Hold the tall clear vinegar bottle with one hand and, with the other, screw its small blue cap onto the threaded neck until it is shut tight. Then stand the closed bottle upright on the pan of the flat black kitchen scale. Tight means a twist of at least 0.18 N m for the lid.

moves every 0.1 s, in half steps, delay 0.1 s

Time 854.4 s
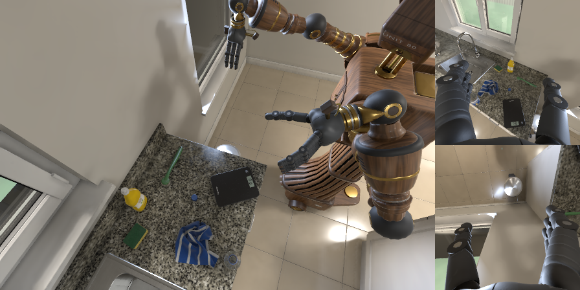C560 R519666469500600500464500407126t500425645i523574647m500574647r477574647e600636471 L537616319408537490489499599126t500576645i523426647m500426647r477426647e618660278

hold
R500494500e500496500 L500494500e500496500
R500484500e500484500 L500484500e500484500
R502470500e500470500 L502470502e498470500
R502456500e494472503 L502456502e520448499
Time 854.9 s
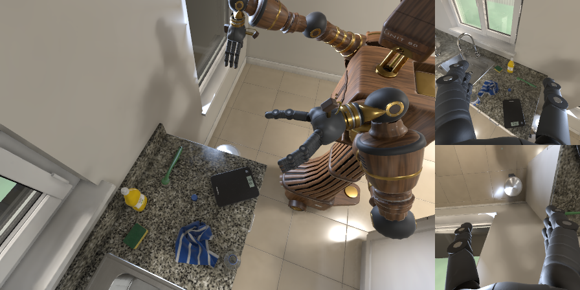C560 R519664469500600500464500407126t500425645i523574647m500574647r477574647e600634471 L536613319408537490489499599126t500576645i523426647m500426647r477426647e618659278

R502446500e494470503 L502446502e550420498
R502450502e498462502 L502448502e536430500
R502452502e500458500 L504452499e510450500
R498456500e500458500 L500454500e502456500
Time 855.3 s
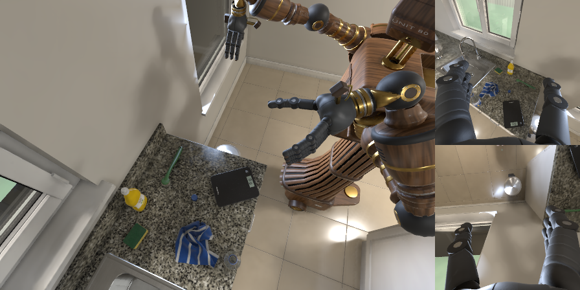C560 R520653469499600500464500407126t500425645i523574647m500574647r477574647e600627471 L537602320408537490489499599126t500576645i523426647m500426647r477426647e625644278

R496458499e500458500 L498456498e498460500
R498458498e500458500 L498458498e496462501
R500456500e500458500 L500456500e500460500
R502458502e500458500 L504458501e488468500
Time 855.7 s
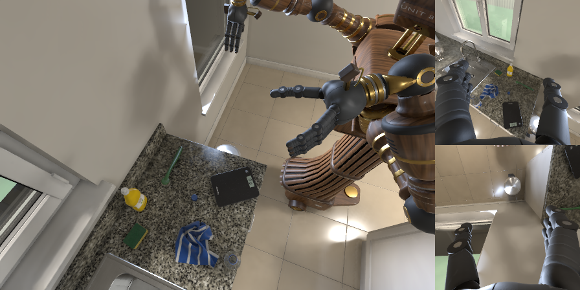C560 R519643469500600500464500407126t500425645i523574647m500574647r477574647e600617471 L536593319408538490489499599126t500576645i523426647m500426647r477426647e625634278

R502466502e506446497 L504468501e443500501
R500484500e508460497 L500484502e450512502
Le484504503
hold
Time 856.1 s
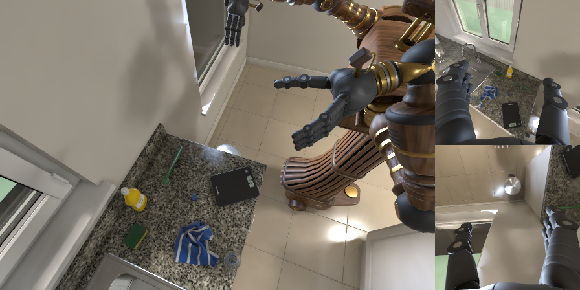C560 R519638469500600500464500407126t500425645i523574647m500574647r477574647e600607471 L537587320408537490489499599126t500576645i523426647m500426647r477426647e617632278

hold
R504494501
hold
Li500498499r500498499
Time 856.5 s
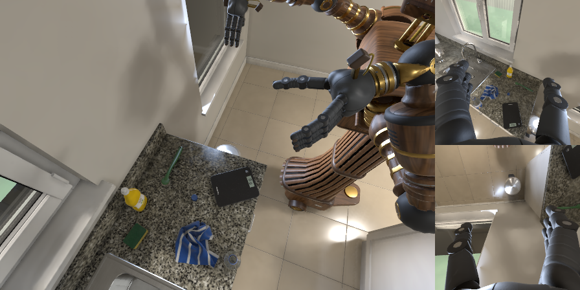C560 R519637469500600500464500407126t500425645i523574647m500574647r477574647e600607471 L537587320408537490489499599126t500576645i523426647m500426647r477426647e618632278

L498500498i500490495r500490495
Li500486493r500486493
Li500480489r500480489
Li500485491r500485491
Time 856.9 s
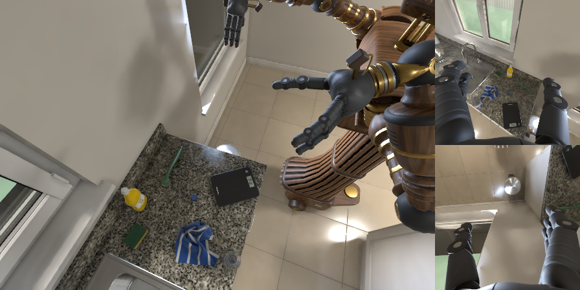C560 R519638469500600500464500407126t500425645i523574647m500574647r477574647e600608471 L536587319408537490489499599126t500576645i523416642m500426647r477416642e618632278

Li500487491r500487491
Li500491492r500491492
hold
Lt500499500i500496497m500501500r500496497
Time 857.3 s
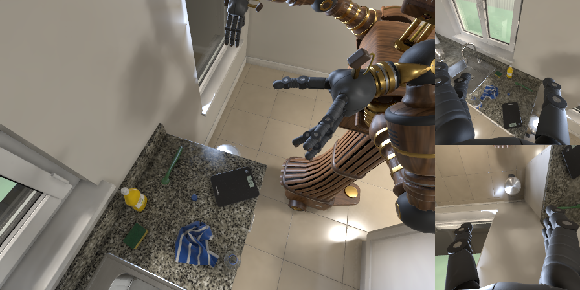C560 R519637469500600500464500407126t500425645i523574647m500574647r477574647e600608471 L537587320408537490489499599126t500576645i523400631m500426647r477400631e618632278

L492508501499500496500t500491500m500509500
L482524503497500492500t500488500m500512500
L466544506493502485500t500489500m500511500
L447564511490504477500t500491499m500511499
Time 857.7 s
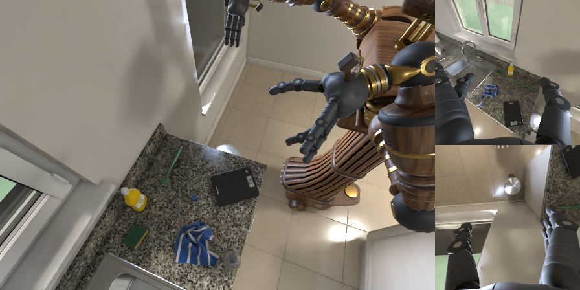C560 R520637469500600500464500407126t500425645i523574647m500574647r477574647e600608471 L534591320409541490490501599113t500567646i523397629m500436647r477397629e615633278

L439582508489504473500t500492500m500511500
L439590508489506473500t500493500m500511500
L437596511489508473500t500494500m500512500
L440598506491508473500t500493500m500512500e460534515
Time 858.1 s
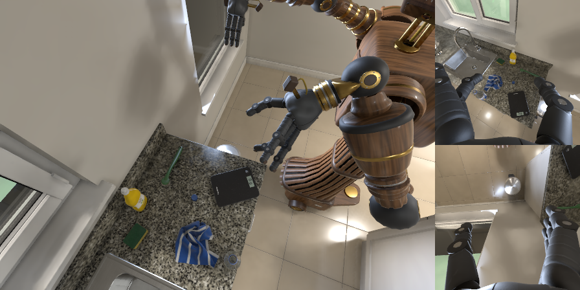C560 R519637469500600500464500407126t500425645i523574647m500574647r477574647e600608471 L520610322419557490495511599092t500558646i523397629m500449647r477397629e606637281

L444598505494508475500t500493499m500512500e481518507
L446598507494510479500t500492499m500512500e490512504
L448596505495510481500t500491500m500505500e494514503
L448598503497512482500t500491500m500505500e479534510
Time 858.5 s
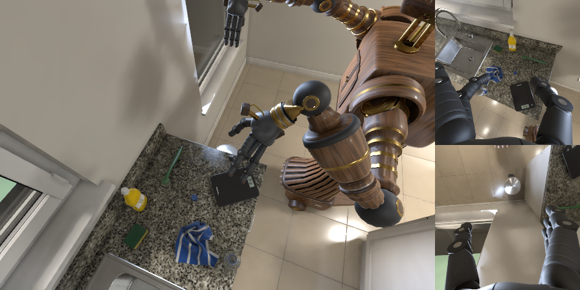C560 R519637469500600500464500407126t500425645i523574647m500574647r477574647e600608471 L508633324430571492505517599070t500551645i523397629m500463647r477397629e600642283

L447600501499512484500t500490500m500504500e478544512
L447604501500512488500t500491500e476554514
Re500502500 L451604500502512487500t500490500m500502500e478558516
L455604499502512489500t500492499i500501501m500515497r500501501e479562518
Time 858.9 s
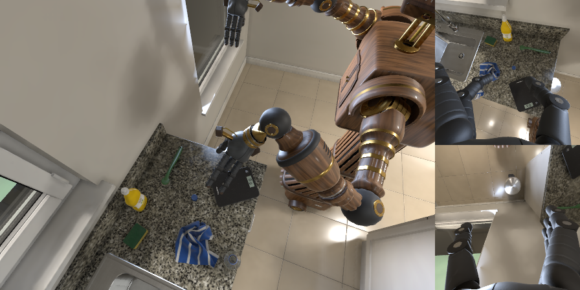C560 R519638469500600500464500407126t500425645i523574647m500574647r477574647e600608471 L496656324438579497516516597056t500541645i523397629m500466647r477397629e595651285

Re502496500 L459604499503510491500t500497500i500501500m500501500r500501500e483562519
L461606498503510491500t500493499m500509498
L461604497505510493500t500499500i500499499m500493501r500499499
L461608497505510495500i500496496r500496496
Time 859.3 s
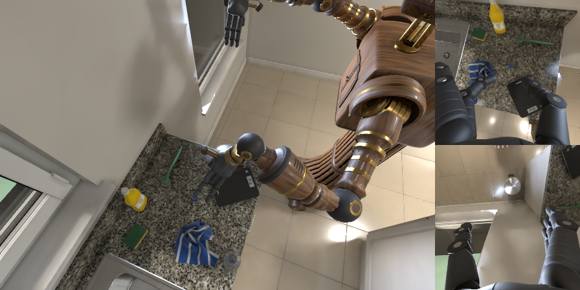C560 R519637469500600500464500407126t500425645i523574647m500574647r477574647e600608471 L487680324445583504525512596043t500534645i523401632m500474646r477401632e591666290

L461608497505508495500i500496496r500496496
L461608497507508495500i500496496r500496496
L461606497506508497500i500498498r500498498
L463606496506508499500
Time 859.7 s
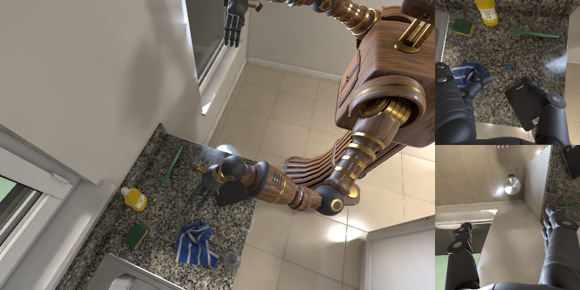C560 R519637469500600500464500407126t500425645i523574647m500574647r477574647e600608471 L478704323449585512532506594049t500534645i523400632m500467646r477400632e588681298

L465608496506506501500
L467608496506504501500
L471600499504504501500
L476590500502504502500
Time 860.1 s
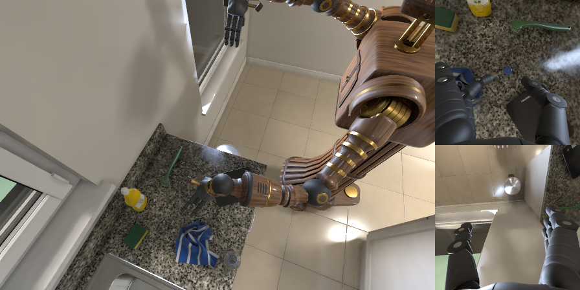C560 R519637469500600500464500407126t500425645i523574647m500574647r477574647e600608471 L470729323450585519537501593049t500534645i523401632m500467646r477401632e584692308

L484572501
L490554502500502502500
L496532501
L498512500
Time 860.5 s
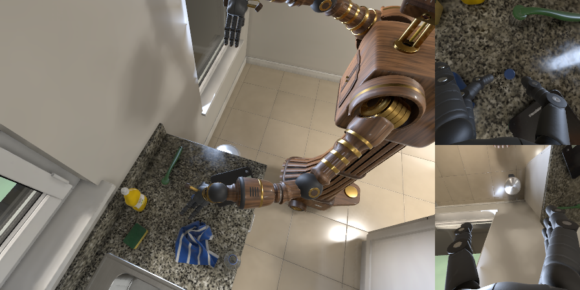C560 R519638469500600500464500407126t500425645i523574647m500574647r477574647e600608471 L467744323450584521540500592049t500534645i523401632m500467646r477401632e582697316

hold
hold
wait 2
L502498500
L502496500
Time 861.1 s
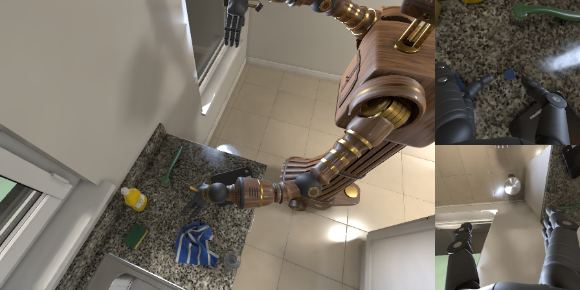C560 R519637469500600500464500407126t500425645i523574647m500574647r477574647e600608471 L466745323450584521539500592049t500534645i523401632m500467646r477401632e581698317

hold
hold
L500502500
L497518507
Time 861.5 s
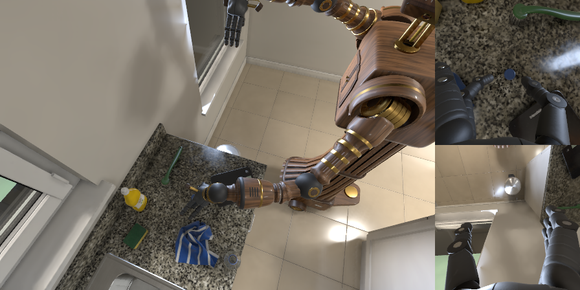C560 R519637469500600500464500407126t500425645i523574647m500574647r477574647e600608471 L467745323450584521539500592049t500534645i523401632m500467646r477401632e581697317

L492538512
L490554514502500500500
L490560514
L493548509
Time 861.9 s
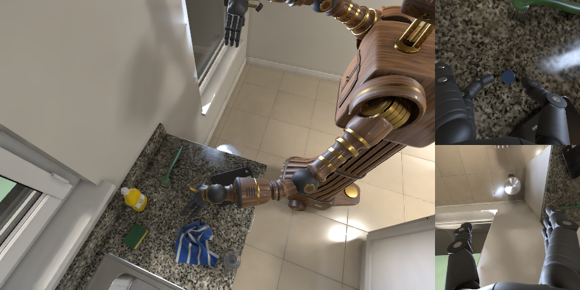C560 R519637469500600500464500407126t500425645i523574647m500574647r477574647e600608471 L465754325450584522540499592049t500534645i523401632m500467646r477401632e579699321

L496530503
L498514500
hold
hold
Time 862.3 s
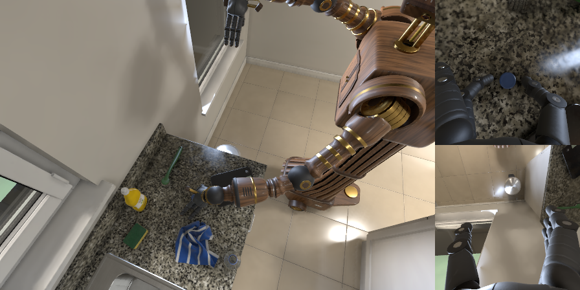C560 R519637469500600500464500407126t500425645i523574647m500574647r477574647e600608471 L464760326450584522539499592049t500534645i523401632m500467646r477401632e577700326

hold
Lt500496500m500504500r500496497
Lt500495500m500505500
hold
Lt500495500m500505500
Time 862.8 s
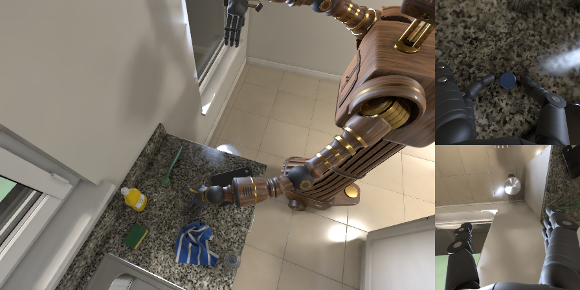C560 R519637469500600500464500407126t500425645i523574647m500574647r477574647e600608471 L464760326450584522539499592045t500532645i523401632m500470646r477399631e577700326

Lt500495500i500496497m500505500
Lt500495500m500505500
Lt500495500m500505500
Lt500496500m500505500
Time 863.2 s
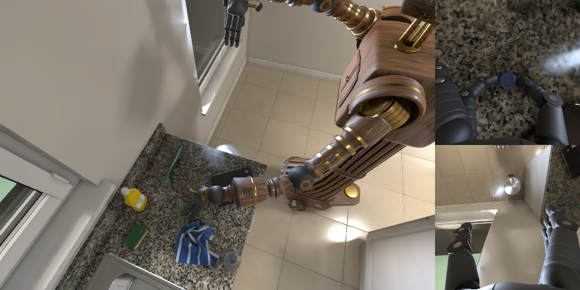C560 R519637469500600500464500407126t500425645i523574647m500574647r477574647e600608471 L464760326450584522539499592034t500527645i523399631m500475646r477397629e577700326

Lt500496500m500505500
Lt500499500m500501500
Lt500494498i500502502m500510497r500503502
Lt500488496i500506505m500519493r500506505
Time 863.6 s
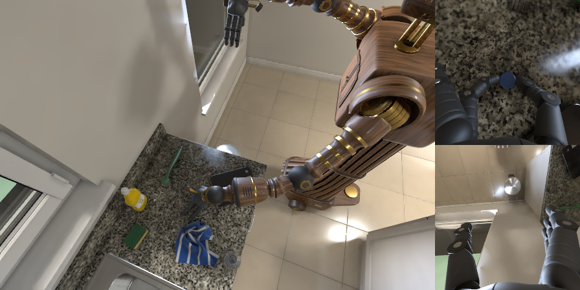C560 R519637469500600500464500407126t500425645i523574647m500574647r477574647e600608471 L464760326450584522539499592029t500524645i523397629m500478647r477397629e577700326

Lt500484494m500524490r500506505
Li500506505r500506505
Lt500484495i500506505m500523491r500506505
Li500506505r500507505
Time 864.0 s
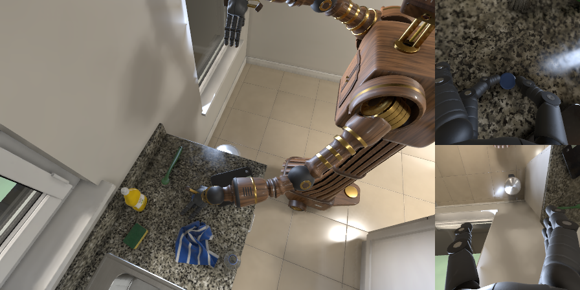C560 R519637469500600500464500407126t500425645i523574647m500574647r477574647e600608471 L464760326450584522539499592025t500523644i523403634m500480646r477404635e577700326

Lt500487496i500507505m500520493r500507504
L502496500t500493498m500512496r500507504
L502480500m500511497r500507504
L502460498500498500500t500494498i500503502r500507504
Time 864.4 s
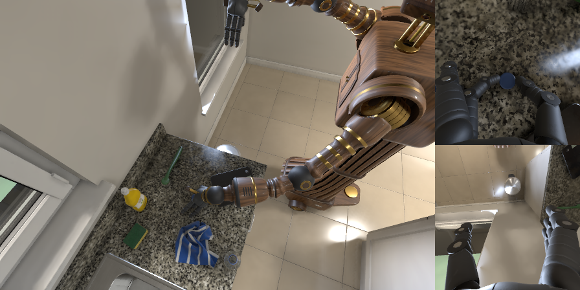C560 R519637469500600500464500407126t500425645i523574647m500574647r477574647e600608471 L464759326450584522539499592026t500523644i523411640m500479646r477413640e577700325

L509438490497490496500r500507504
L517422479496478490500
L530416464496462487500t500492498m500513496r500504502
L539416453493448485500t500491498m500515495
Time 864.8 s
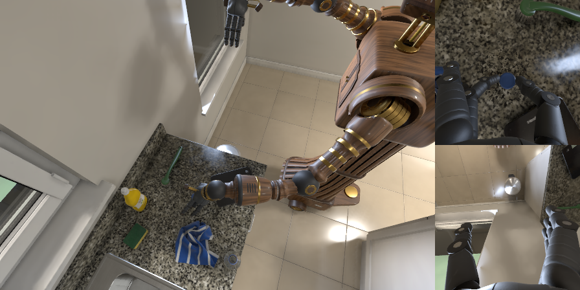C560 R519637469500600500464500407126t500425645i523574647m500574647r477574647e600608471 L466745322452586514527500596026t500523644i523413641m500479647r477420644e580699320

L545424442493440485500t500489497i500499500m500517494
L548432435496436489500t500487496m500520492
L547442431499432492500t500486495i500499499m500522491r500501500
L547448431499430494500t500485495i500499499m500524490
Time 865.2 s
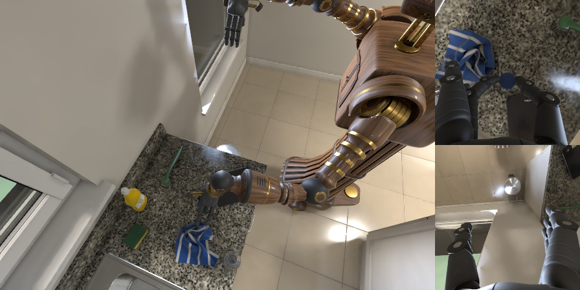C560 R519637469500600500464500407126t500425645i523574647m500574647r477574647e600608471 L477729309459591490481503598025t500523645i523413641m500479646r477421645e584694310

L547448433497432496500
L548446435496432499500
L550444435494432501500
L550442435492432503500
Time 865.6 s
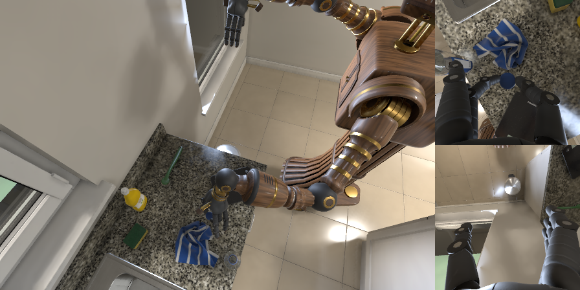C560 R519637469500600500464500407126t500425645i523574647m500574647r477574647e600608471 L487717294471591469435505576025t500523645i523416643m500480646r477422645e586687303

L551444430493432505500
L549446431491434506500
L545452433491442506500
L539460443491450508500
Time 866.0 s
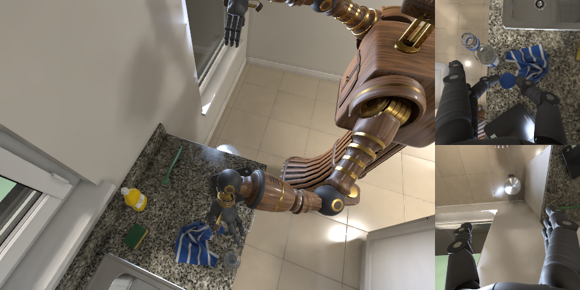C560 R519637469500600500464500407126t500425645i523574647m500574647r477574647e600608471 L498705278487587453406504534025t500523645i523416643m500480646r477422645e588680298

L532468452493460507500
L526474461495470505500t500487496m500520492
L520482472496478503500t500492498m500513496r500501500
L513488484496486503500t500494498m500511496
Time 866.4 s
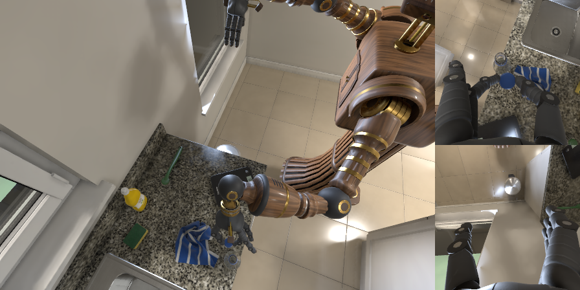C560 R519637469500600500464500407126t500425645i523574647m500574647r477574647e600608471 L505699268497584446400500507025t500523645i523416643m500480646r477422645e589674294

L505494491
Lr500499500
hold
hold
hold
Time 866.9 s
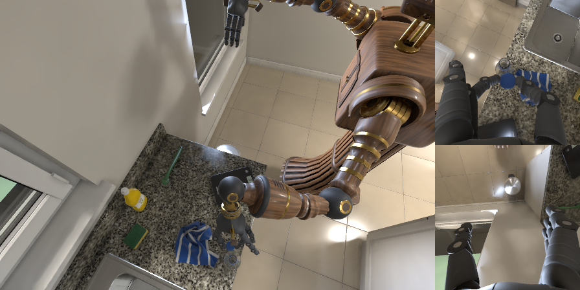C560 R519637469500600500464500407126t500425645i523574647m500574647r477574647e600608471 L506698266498584445400500503026t500524645i523416643m500480646r477422645e589673294

L502500502500498500500
hold
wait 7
L504500485
L506500466
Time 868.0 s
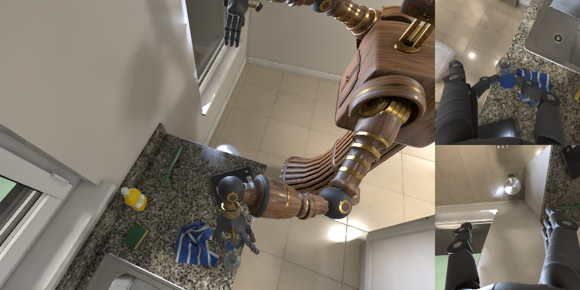C560 R519637469500600500464500407126t500425645i523574647m500574647r477574647e600608471 L506698267499584445400500502026t500524645i523416643m500480646r477422645e589674294

L509502456
L510504454
L507510468
L504516487
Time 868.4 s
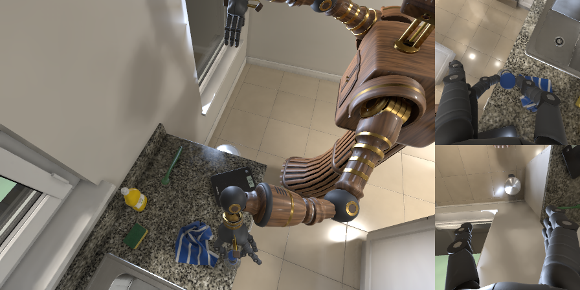C560 R519637469500600500464500407126t500425645i523574647m500574647r477574647e600608471 L508699258499584445400500502026t500524645i523416643m500480646r477422645e592669291

L500510498
hold
hold
hold
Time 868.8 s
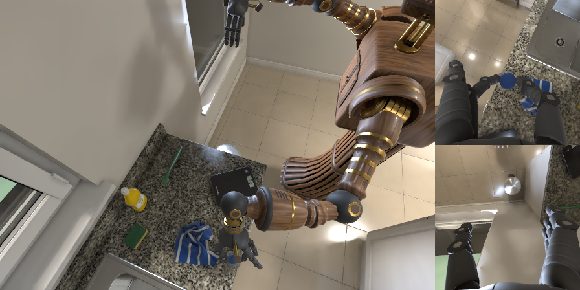C560 R519638469500600500464500407126t500425645i523574647m500574647r477574647e600608471 L508701256499584445400500502026t500524645i523416643m500480646r477422645e593669290

L502500500
L502504500
L502508500
L502510500
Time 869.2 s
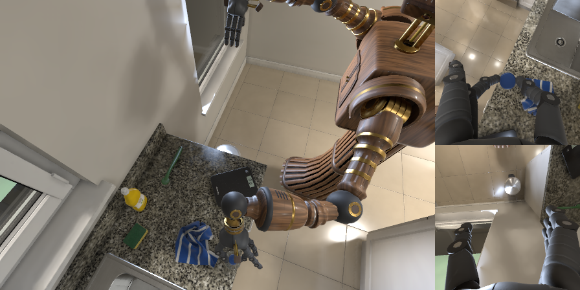C560 R519637469500600500464500407126t500425645i523574647m500574647r477574647e600608471 L508702256499584445400500502026t500524645i523416643m500480646r477422645e593669290

L502510500
L502510500
L502510500
L500510500
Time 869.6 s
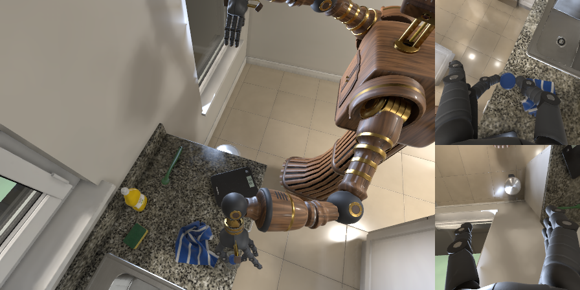C560 R519637469500600500464500407126t500425645i523574647m500574647r477574647e600608471 L508704256499584445400500502026t500524645i523416643m500480646r477422645e594669289

L500510500
L502510500t500492498m500510497
L500498500t500490497m500512496
L500498498m500513496
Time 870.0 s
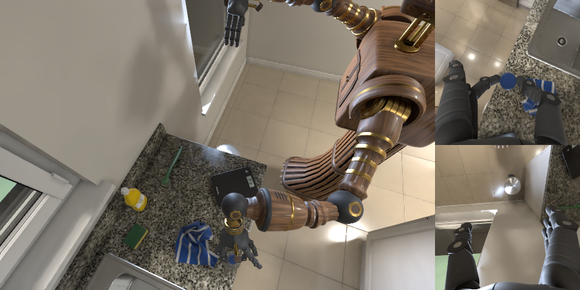C560 R519637469500600500464500407126t500425645i523574647m500574647r477574647e600608471 L508705256499584445400499502026t500524645i523416643m500480646r477422645e594670290

hold
hold
hold
hold
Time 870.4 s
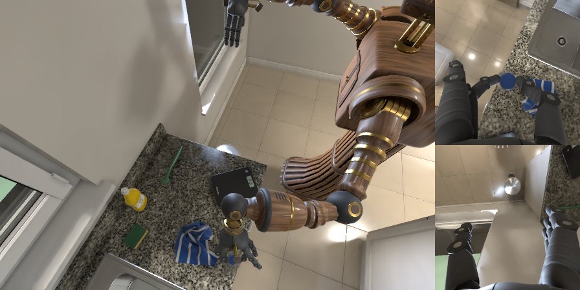C560 R519637469500600500464500407126t500425645i523574647m500574647r477574647e600608471 L508705256499584445400500502026t500523645i523416643m500480646r477422645e593670290

Lm500510497
Lt500500502i500498499m500503501r500501501
Lt500521506m500481505r500502501
Lt500542503i500503501m500466505r500503501
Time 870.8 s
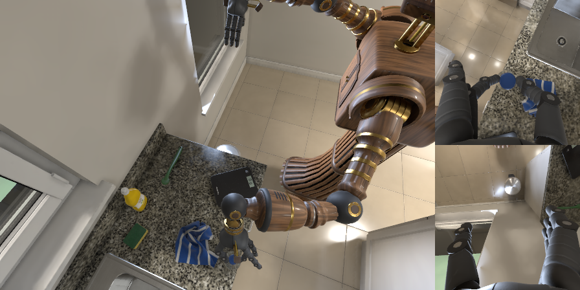C560 R519637469500600500464500407126t500425645i523574647m500574647r477574647e600608471 L508705256499584445400500502028t500524645i523416643m500479647r477422645e593670290

Lt500547499i500509503m500459501r500503501
Lt500537495i500509503m500468497
Lt500519496i500507502m500479496
Lt500509497i500503501m500486496
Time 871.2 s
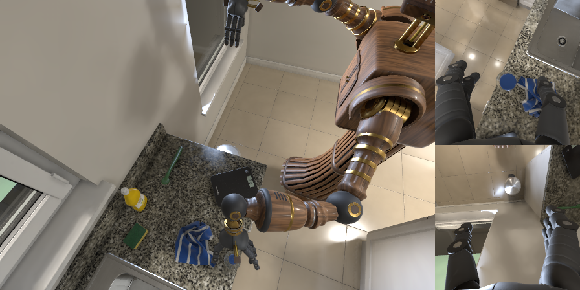C560 R519637469500600500464500407126t500425645i523574647m500574647r477574647e600608471 L508705256499584445400500502113t500569647i523424646m500438650r477425646e594670290

Lt500505498m500491497
L501496504t500499498i500506500m500502498r500506500
L501486518500502500500t500490499i500512500m500511499r500513500
L494484538502504502500t500489500i500512500m500512500
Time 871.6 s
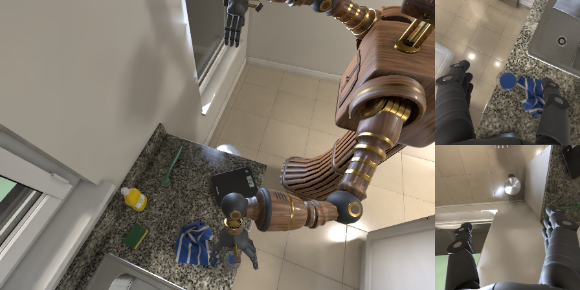C560 R519637469500600500464500407126t500425645i523574647m500574647r477574647e600608471 L508705257499584445400500502123t500572645i523429647m500431647r477429647e593670290

L477498559512510508500t500490500i500511500m500511500r500511500
L458518576521520517500t500492500i500504500m500505500r500504500
L444540576526530522500i500504500m500504500r500504500
L434558566528538524500i500499500m500501500r500499500
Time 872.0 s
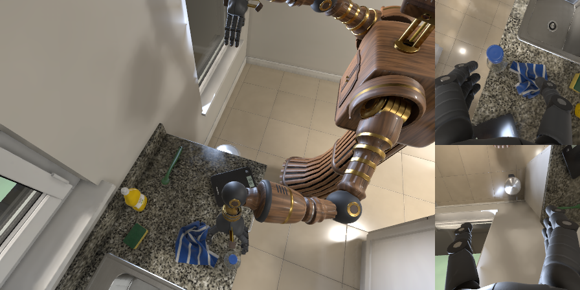C560 R519637469500600500464500407126t500425645i523574647m500574647r477574647e600608471 L501706271485588455401490513099t500560646i523441647m500443647r477441647e593670290

L429570549527544528500t500501500i500503500m500504500r500503500
L430576532522550533500t500501499i500503500m500501500r500503500
L440568514514550536500t500499500i500501500m500502500r500501500
L448558503507548539500t500499499i500501500m500499500r500501500
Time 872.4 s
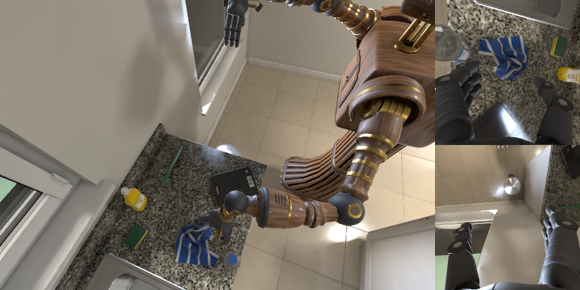C560 R519638469500600500464500407126t500425645i523574647m500574647r477574647e600608471 L486722281456588481415466541096t500559645i523444647m500445646r477444647e596673289

L459544497499544543500t500497500i500501500m500502500r500502500
L471534495495540543500t500490501i500505501m500505501r500506501
L481524495491534540500t500498500i500501500m500501500r500501500
L492512499490524534500m500498500
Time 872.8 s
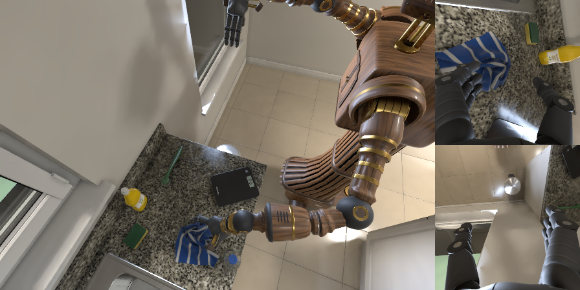C560 R519637469500600500464500407126t500425645i523574647m500574647r477574647e600608471 L477731282429570499446446564089t500554646i523446647m500448647r477446647e602673286

L497504505491518530500t500503499
L499502506491516528500
L501504508491514528500
L510500510486510535500
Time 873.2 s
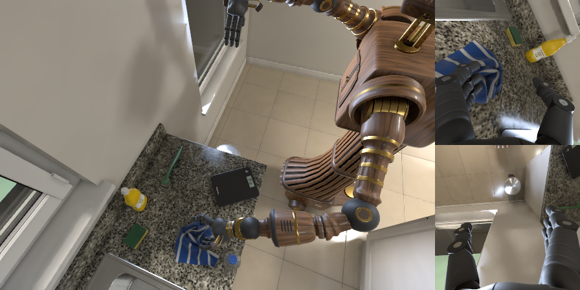C560 R519637469500600500464500407126t500425645i523574647m500574647r477574647e600608471 L475732283415552506469441575093t500556645i523445647m500445647r477445647e606673285

L520498513479506544500
L527494518481502542500
L531496513485494529500
L528498509487488518500
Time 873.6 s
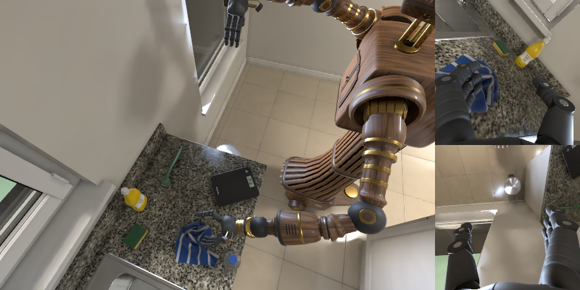C560 R519637469500600500464500407126t500425645i523574647m500574647r477574647e600608471 L480731286404526503488446583093t500556645i523445647m500445647r477445647e611674283

L528500507489486516500
L530500507489486516500
L540500509486478513500
L554500509483468509500
